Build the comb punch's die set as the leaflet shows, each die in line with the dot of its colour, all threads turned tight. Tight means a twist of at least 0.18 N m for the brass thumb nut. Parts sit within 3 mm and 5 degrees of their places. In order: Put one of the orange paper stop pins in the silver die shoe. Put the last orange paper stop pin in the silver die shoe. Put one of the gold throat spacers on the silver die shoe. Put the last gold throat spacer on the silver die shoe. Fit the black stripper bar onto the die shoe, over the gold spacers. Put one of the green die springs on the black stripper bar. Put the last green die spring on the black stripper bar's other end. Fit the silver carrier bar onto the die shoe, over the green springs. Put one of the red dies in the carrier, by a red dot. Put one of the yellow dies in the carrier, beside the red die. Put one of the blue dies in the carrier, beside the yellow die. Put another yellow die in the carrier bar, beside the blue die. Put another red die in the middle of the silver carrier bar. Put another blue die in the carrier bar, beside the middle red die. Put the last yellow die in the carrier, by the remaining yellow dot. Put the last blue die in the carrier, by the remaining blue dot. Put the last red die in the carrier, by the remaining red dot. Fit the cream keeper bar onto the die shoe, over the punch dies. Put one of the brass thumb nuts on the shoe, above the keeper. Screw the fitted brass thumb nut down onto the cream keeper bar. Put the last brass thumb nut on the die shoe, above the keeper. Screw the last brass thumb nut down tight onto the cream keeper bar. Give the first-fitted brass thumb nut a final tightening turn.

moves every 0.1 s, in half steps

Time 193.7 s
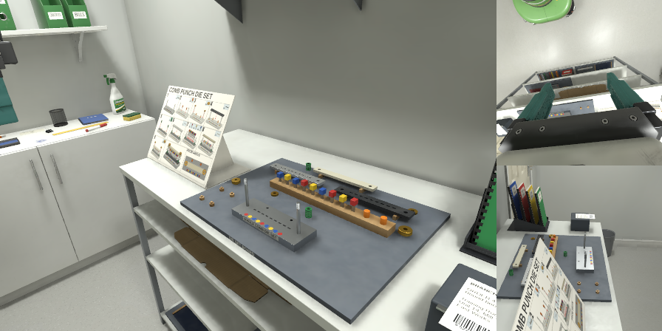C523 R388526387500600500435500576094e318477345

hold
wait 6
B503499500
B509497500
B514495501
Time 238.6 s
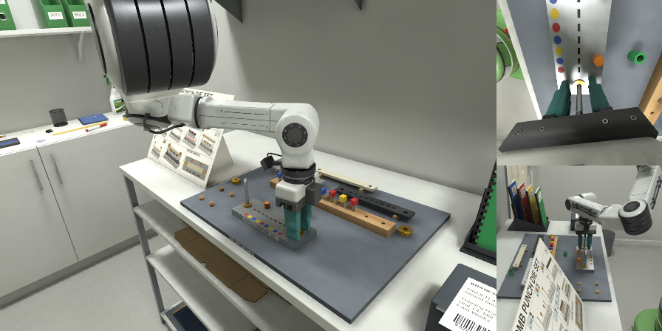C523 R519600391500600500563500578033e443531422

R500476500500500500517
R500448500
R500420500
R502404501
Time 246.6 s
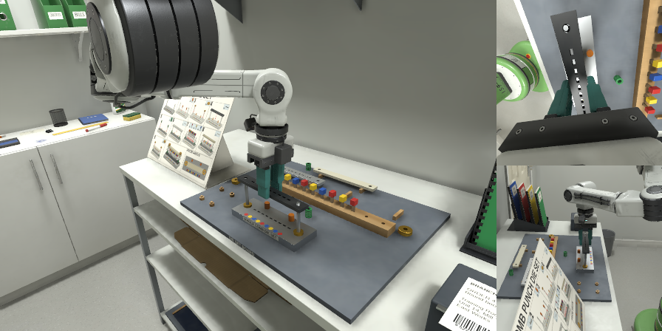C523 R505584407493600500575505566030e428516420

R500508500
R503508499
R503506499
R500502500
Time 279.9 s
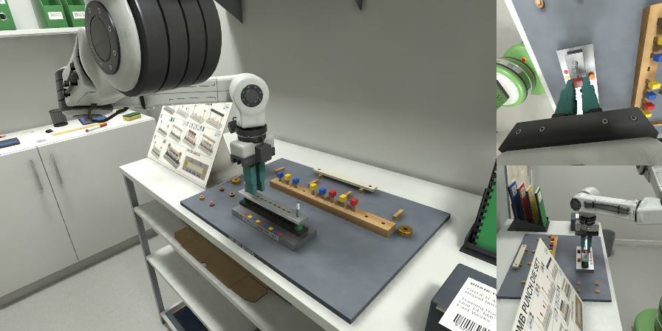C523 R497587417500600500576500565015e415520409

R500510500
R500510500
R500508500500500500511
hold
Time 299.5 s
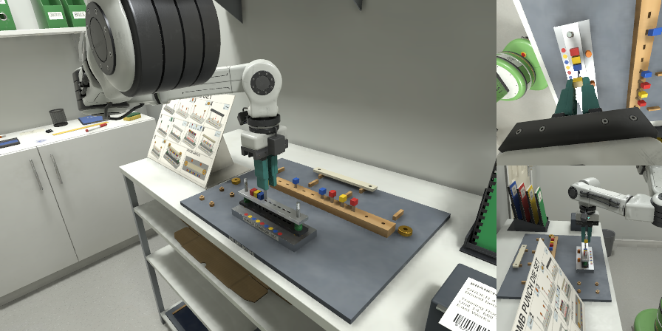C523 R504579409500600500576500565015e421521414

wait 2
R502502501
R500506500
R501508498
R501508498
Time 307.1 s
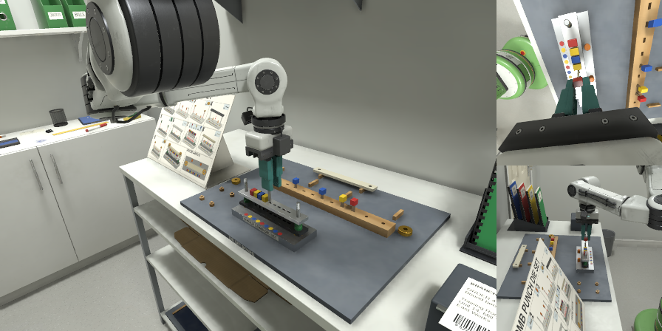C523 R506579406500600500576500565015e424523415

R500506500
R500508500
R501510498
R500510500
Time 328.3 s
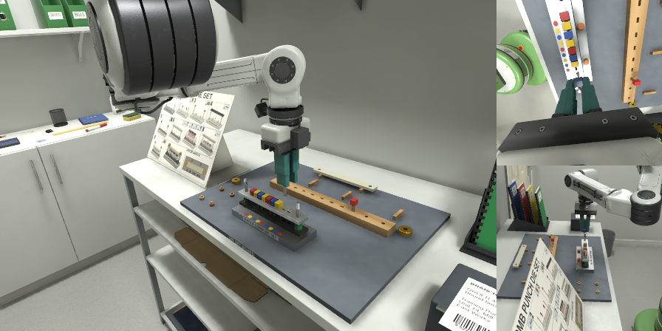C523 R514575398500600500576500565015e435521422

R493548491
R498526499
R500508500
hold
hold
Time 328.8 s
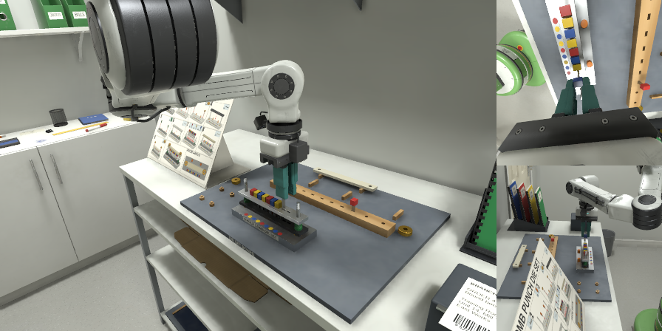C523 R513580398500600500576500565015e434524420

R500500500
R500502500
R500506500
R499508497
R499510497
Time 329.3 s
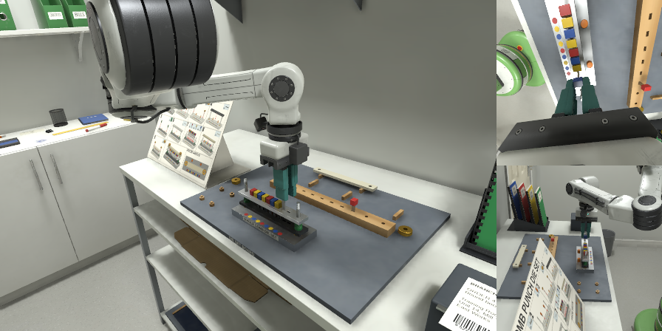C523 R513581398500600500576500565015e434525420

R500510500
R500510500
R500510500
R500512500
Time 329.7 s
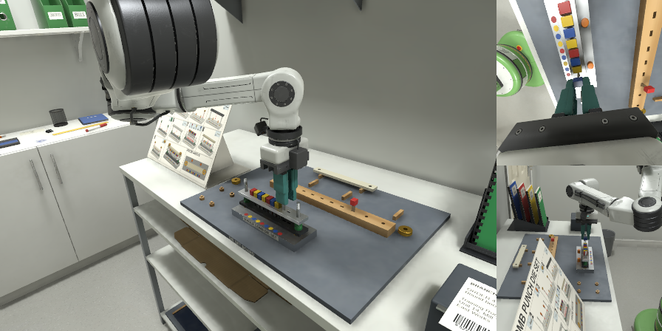C523 R513583398500600500576500565015e434526419

R500512500
R500510500
R500510500
R500510500
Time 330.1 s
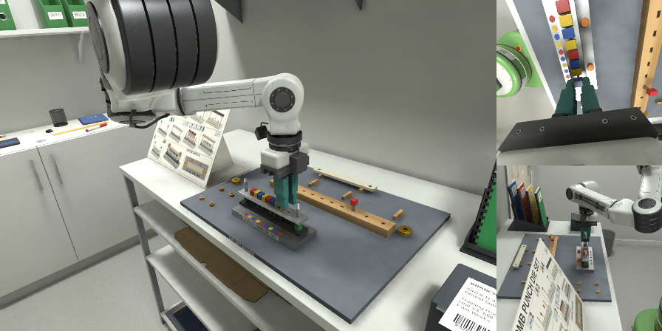C523 R513586398500600500576500565015e433527419

R500510500
R500510500
R500512500
R500508500500500500511
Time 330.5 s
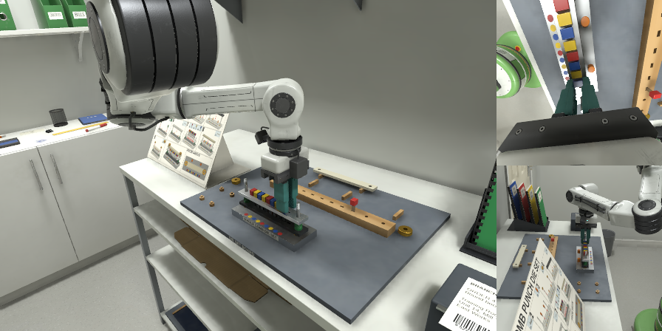C523 R513588398500600500576500565015e433529418

R500504500
hold
hold
hold
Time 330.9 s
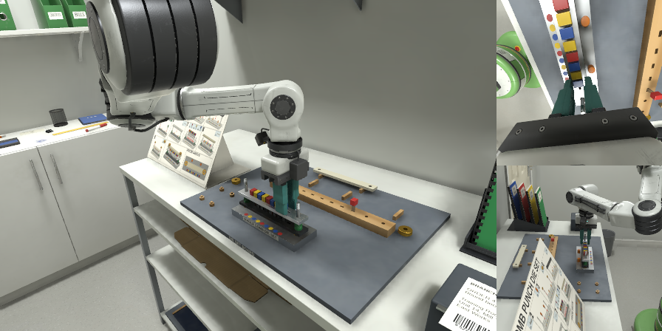C523 R513589398500600500576500565025e433529418

hold
hold
hold
R500474500500500500508
R503452499
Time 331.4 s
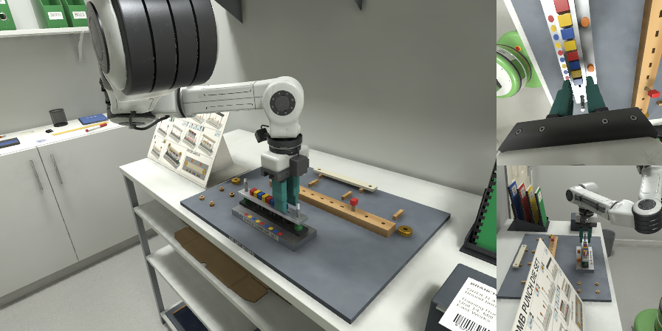C523 R513585398500600500576500565026e433528419

R520448503
R543458510
R572478518
R593500526
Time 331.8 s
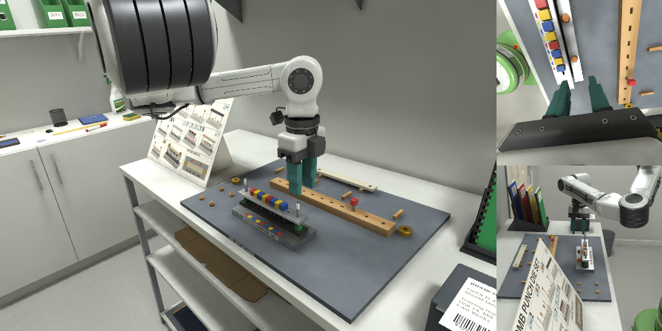C523 R525578401500600500576500565034e444525424

R603518527e603506527
R604528525e599508520
R600534524e594512511
R592538523
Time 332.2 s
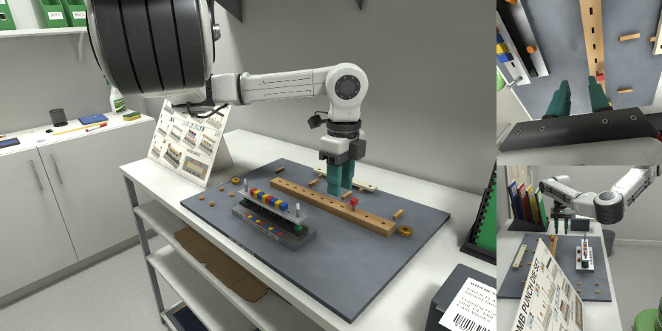C523 R547585406499600499576501565034e465527429

R570534519
R546528513
R523516506
hold
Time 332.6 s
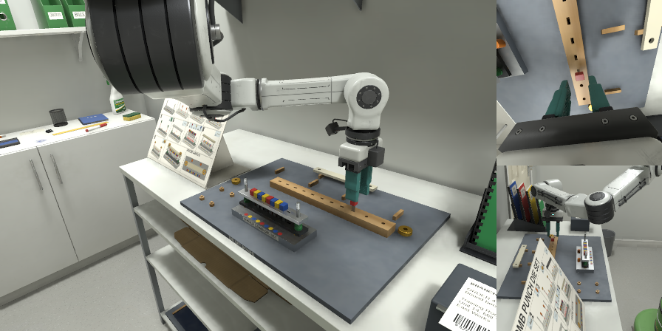C523 R555590409500600499576501565034e475529428

hold
hold
R498508499
R501518498
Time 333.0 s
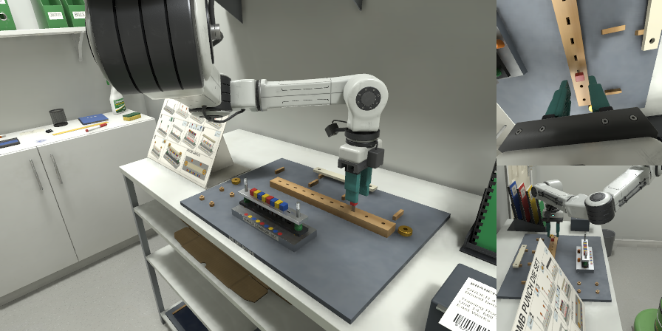C523 R555591408500600500576500565034e475530428

R501524498
R500524500500500500466
R500516500
R500508500
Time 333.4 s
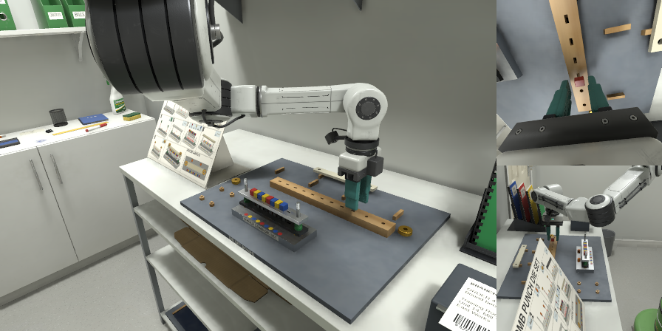C523 R555595408500600500576500565028e475532427

hold
hold
hold
hold
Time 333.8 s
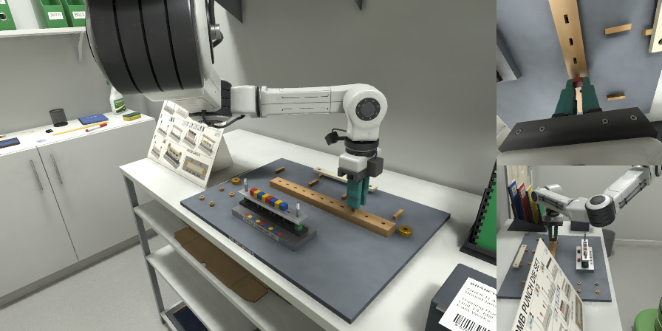C523 R555595409500600500576500565015e475532427

R500476500
R496450499
R485426494
R470416489e477454515
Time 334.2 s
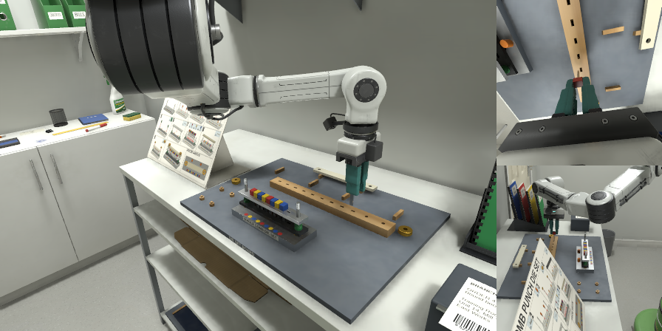C523 R553584408500600500576500565015e474528429

R449420483
R430432476
R415448471
R407464468
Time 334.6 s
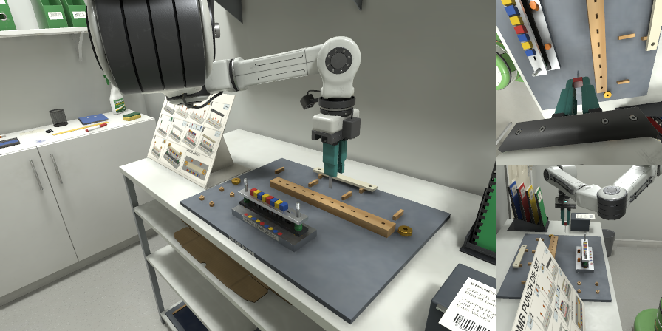C523 R537570402500600500576500565015e462521430

R403482468
R403498468e406480482
R417520471e419470483
R436538476e433490479
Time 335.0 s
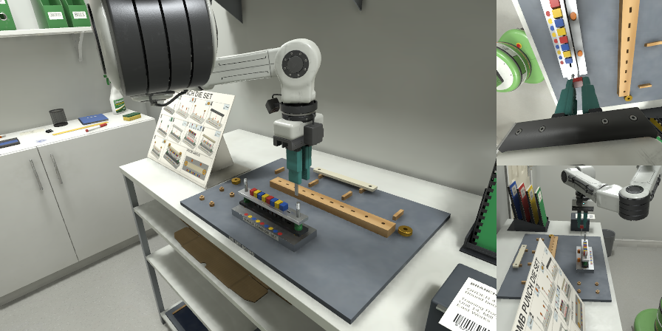C523 R519572396500600500576500565015e444518426

R464544487
R487538495500500500500
R498524499
hold
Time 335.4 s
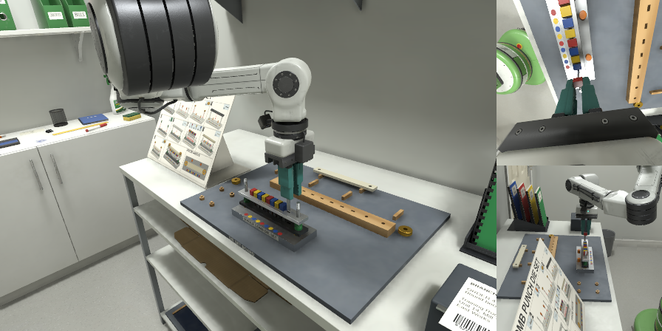C523 R516579395500600500576500565015e438521423

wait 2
R500500500
R500502500
R498506499
R498508499
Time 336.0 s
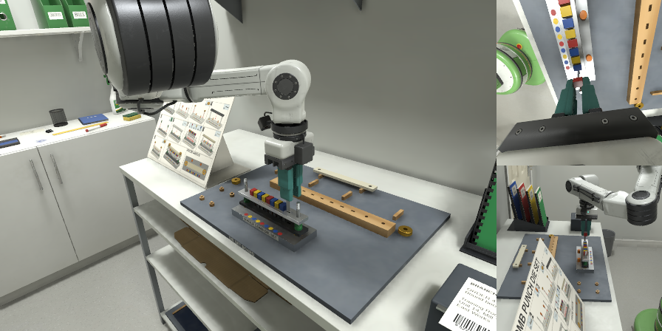C523 R515580395500600500576500565015e438521423

R500510500
R500510500
R500510500
R501510498
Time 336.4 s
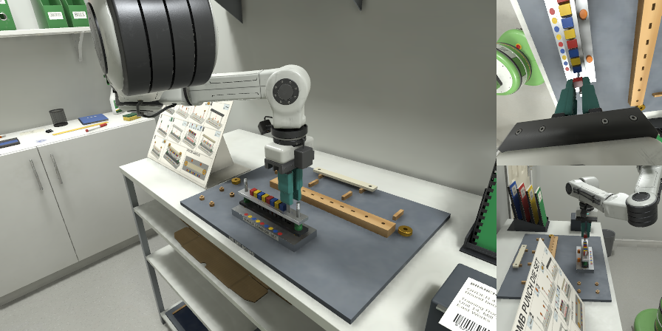C523 R516582395500600500576500565015e438522423

R501510498
R500510500
R499510502
R500512500
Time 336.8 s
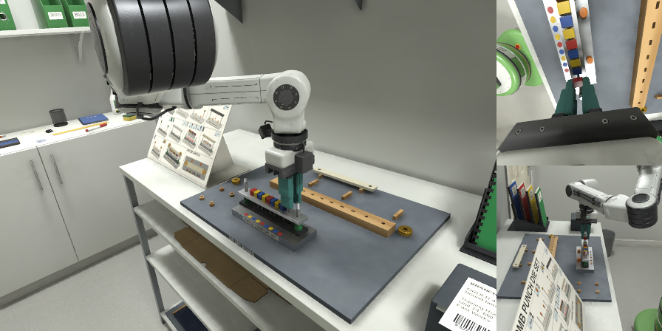C523 R516584395500600500576500565015e438524422

R500512500
R500510500
R500510500
R500510500
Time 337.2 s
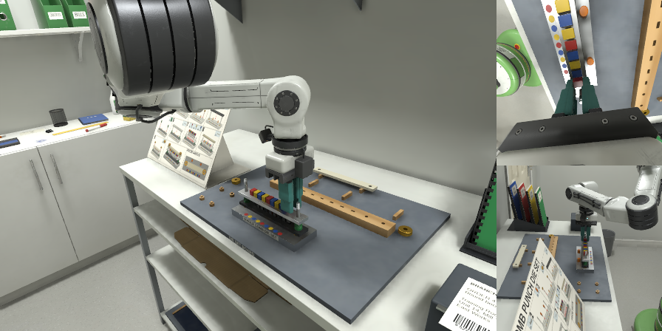C523 R516587395500600500576500566015e437525422

R500510500
R501510498
R501508498500500500511
R500504500
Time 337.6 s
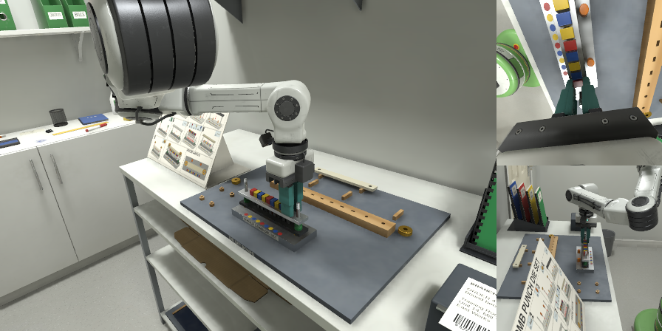C523 R516589395500600500576500566015e437526421

hold
hold
hold
hold
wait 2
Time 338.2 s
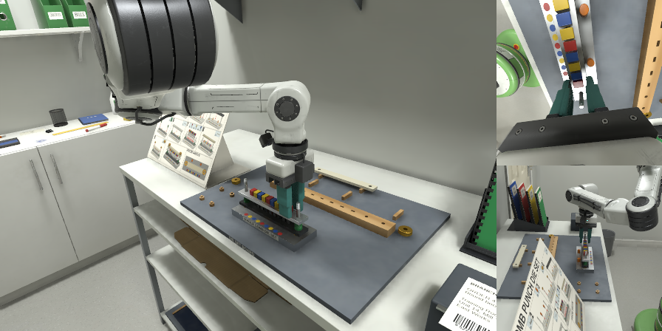C523 R516589395500600500576500566026e437526421

R498478499500500500518
R500454500
R502442501
R506442507
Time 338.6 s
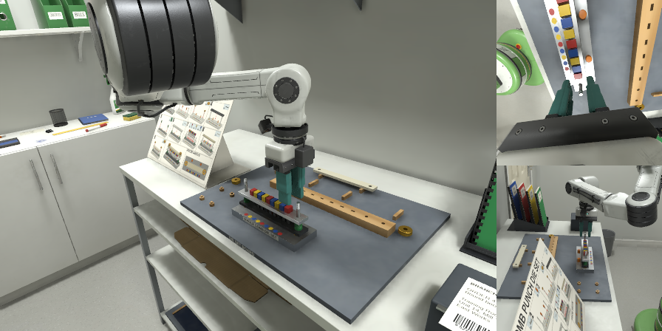C523 R516579395500600500576500566032e438522423

R519456528
R536476552
R548494571
R556506580
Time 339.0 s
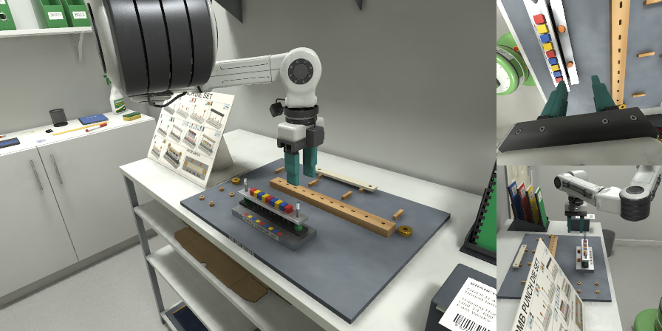C523 R524575408500600500576500566044e443518426

R557516583
R557520583
R557524583e548498514
R558526581
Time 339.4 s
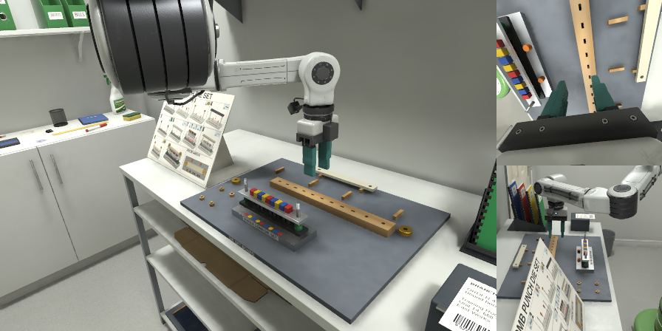C523 R536580425500600499576501565044e453518429

R556528580
R556530580
R556532580
R556534580
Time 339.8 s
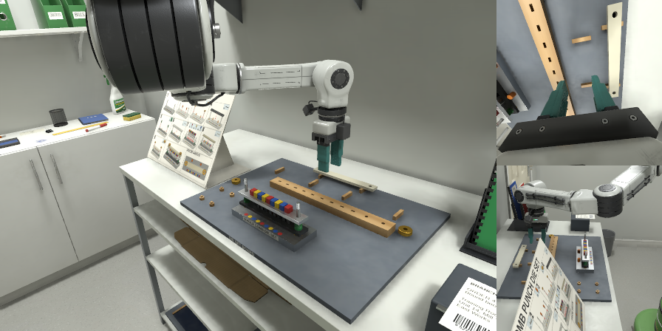C523 R549586443500600499576501566044e465520431

R553536577e570506502
R548534571e566500501
R537528556e554502499
R525522537e536508496
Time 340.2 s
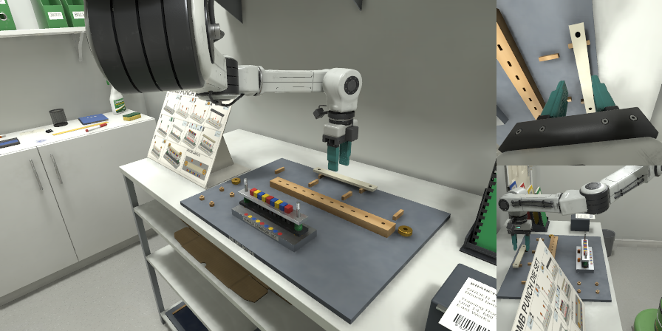C523 R558593456500600499576501566044e479521431

R513512517
R504504506
hold
R498500499
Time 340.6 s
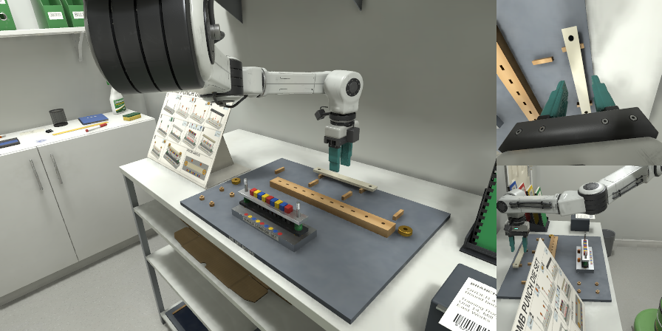C523 R559594458500600500576500565044e482522431

R501502498
R507512492
R512526485
R509536486
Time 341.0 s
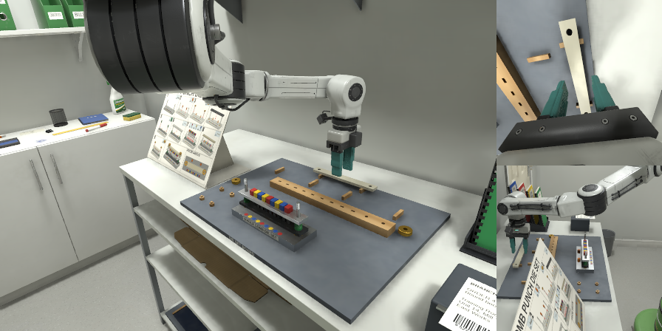C523 R560598456500600500576500565044e483523430

R504538495500500500460
R502526501500500500460
R500510500500500500460
hold
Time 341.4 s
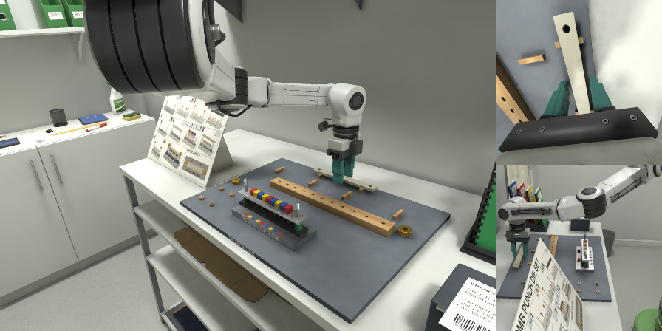C523 R561602455500600500576500566034e484527429

R498500499500500500461
hold
hold
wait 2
R490484492
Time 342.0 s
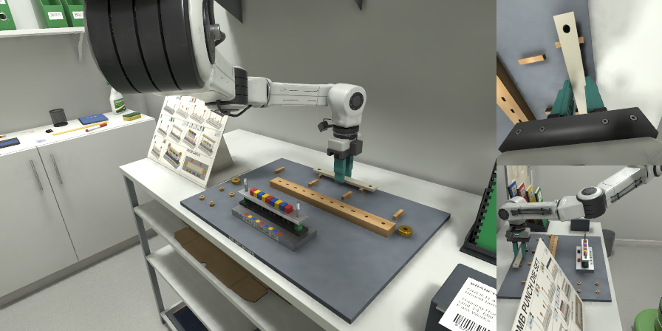C523 R561602455500600500576500565024e484527429

R479466482
R458452463e441478510
R441450446e421478507
R427452437e412484502
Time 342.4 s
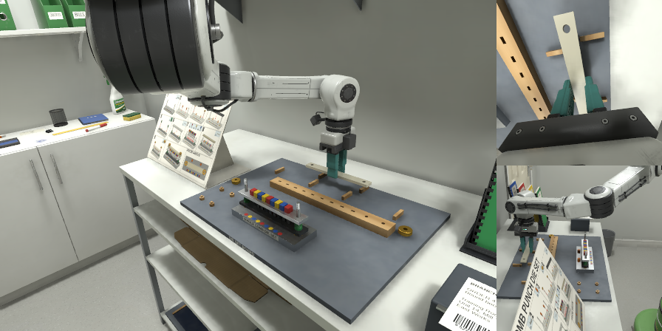C523 R552594448500600501576500566024e472523430

R424456434e412484497
R421460432e414488492
R421462432e415486488
R421466430e421486484
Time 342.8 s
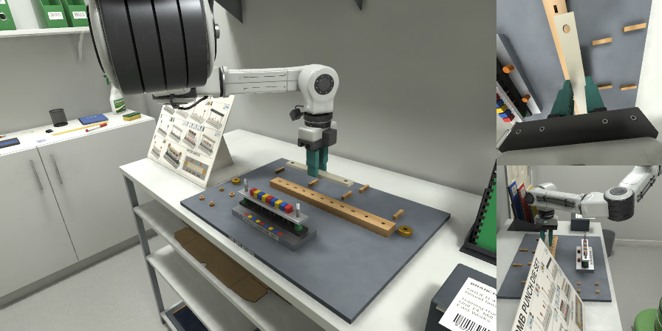C523 R536586434500600501576499566024e453520429

R419466430e420486479
R419468430e420488475
R419472430e419488470
R421478430
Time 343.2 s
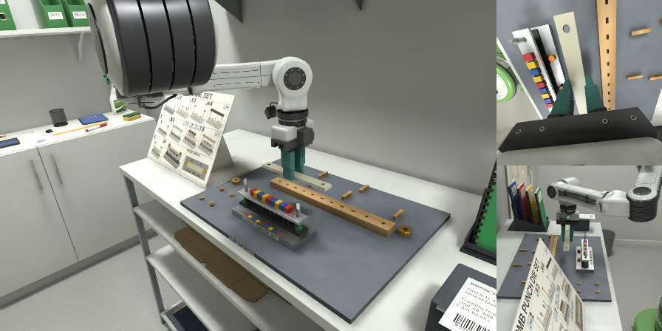C523 R518579419500600500576500566024e436518423

R424484434
R442496449
R463504467
R482504485
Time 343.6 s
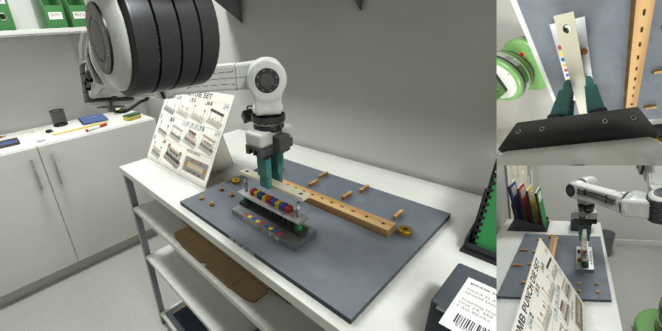C523 R506578408500600500576500566024e424518416

hold
hold
hold
R500500500499500504500
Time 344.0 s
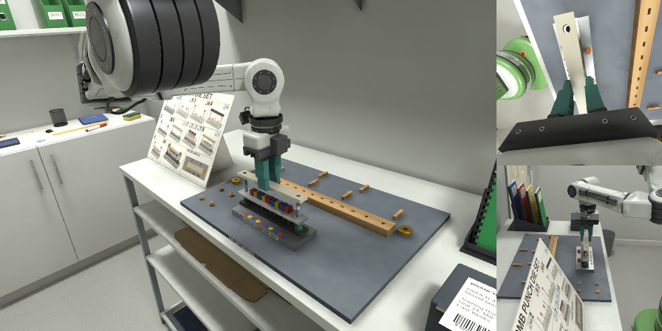C523 R505579407500600500576501566024e423518416

R500502500498500510500
R500502500498500512500
R500504500500500506500
R500506500
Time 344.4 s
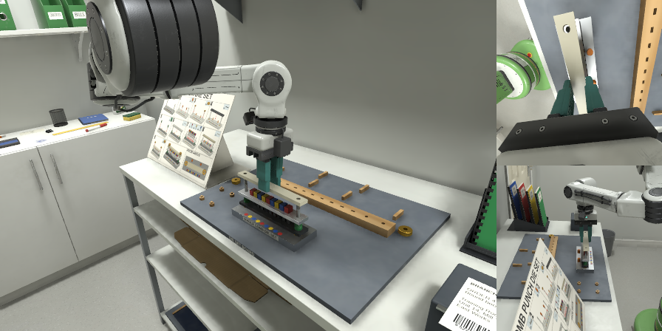C523 R505580407494600499575506565024e427517419

R500506500
R500504500
R500504500
R501506498
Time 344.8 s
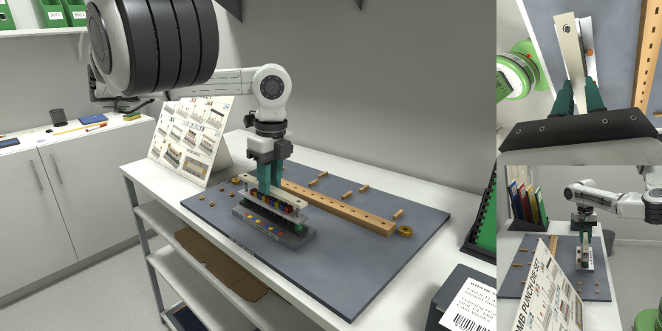C523 R505582407494600499575505565024e427518418

R501506498
R500504500
R500502500
R500504500
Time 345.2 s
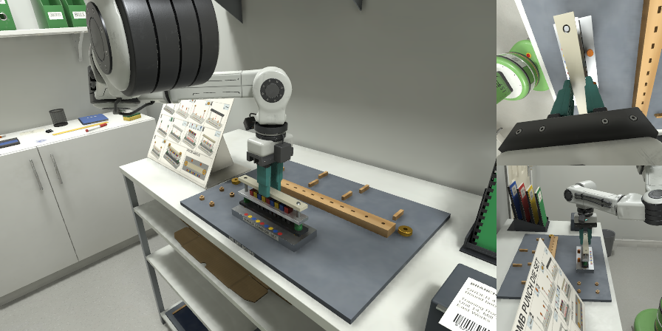C523 R505583407494600499575505565024e427519418

R501506498
R501506498
R500506500
R500508500500500496500
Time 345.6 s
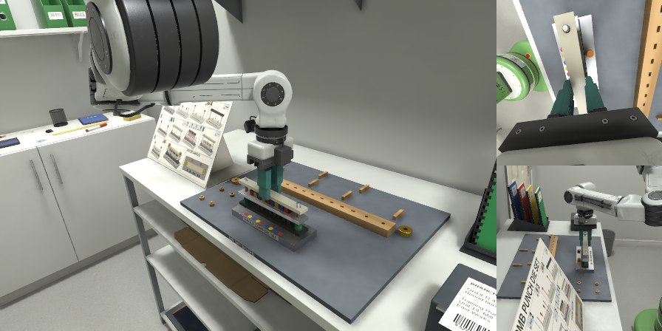C523 R505585407494600499575505565024e427520418

R500506500502500490500
R498504499502500488511
R498502499
hold
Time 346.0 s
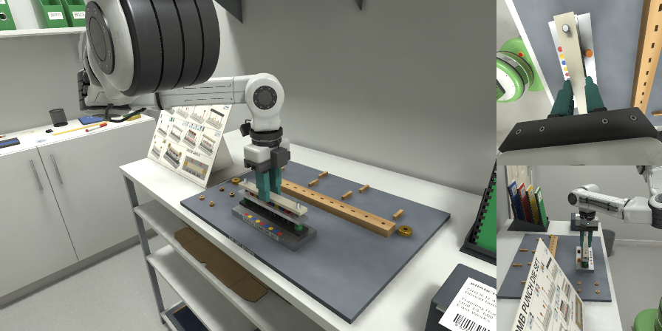C523 R505586407500600500576500565024e423522414

hold
hold
hold
hold
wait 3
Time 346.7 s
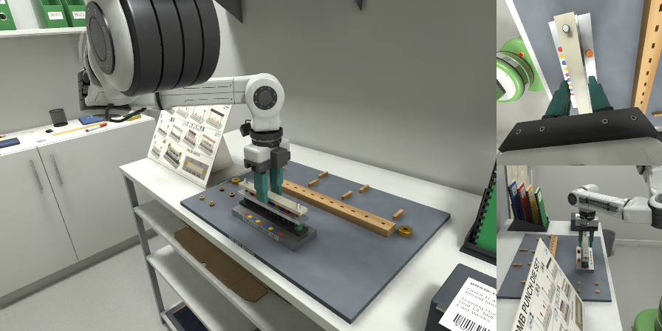C523 R505586407500600500576500566035e423522414

R500478500500500500511
R499452502500496500500
R496430511500482500500
R492420523498466499500e484458503
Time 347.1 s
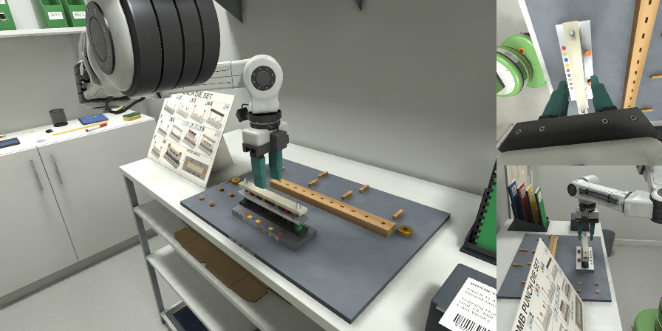C523 R504575409500600500569500572045e422517415

R487430536497446497500
R483452547498430495500
R480476554498422495500
R479492556498418495500
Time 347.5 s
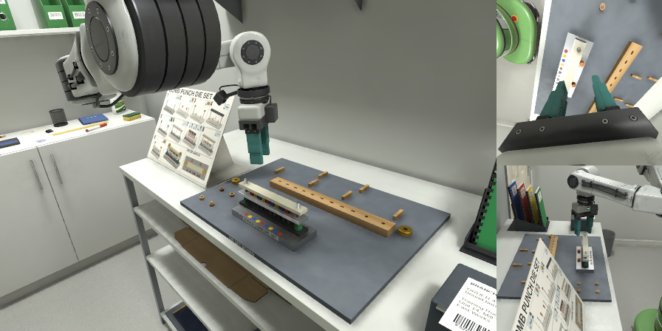C523 R501566420504600499524500597046e417514412

R479502556498418493500e475512476
R479510556500418494500
R479518558502418494500
R480524559502420494500
